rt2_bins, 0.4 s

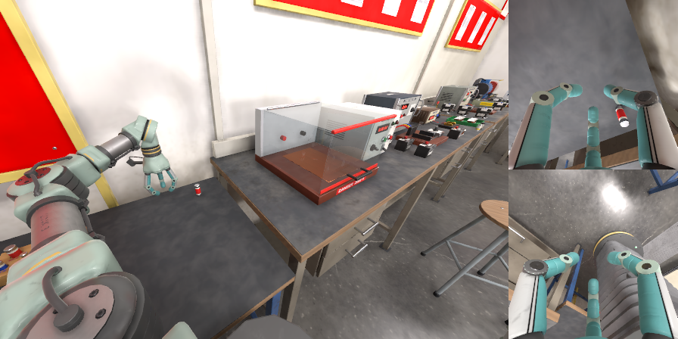R 422 -206 959, 0 -1 -100, -100 3 0, 50, tips 0 -33 146, 29 16 147, -28 17 147. L 297 699 897, 0 0 -100, 35 94 0, 38, tips 0 27 146, 24 -14 146, -23 -13 147. Base. Head 40 30. Camera 93 60 1312, 66 56 -50, 64 -77 0

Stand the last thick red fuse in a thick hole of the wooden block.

0 128 128 128 128 128 128 166 128 128 128 128 128 128 128 128 128 184 115 128 129 127 134 186 128 128 128 128 128 128 128 128 128 128 128 128 128 128
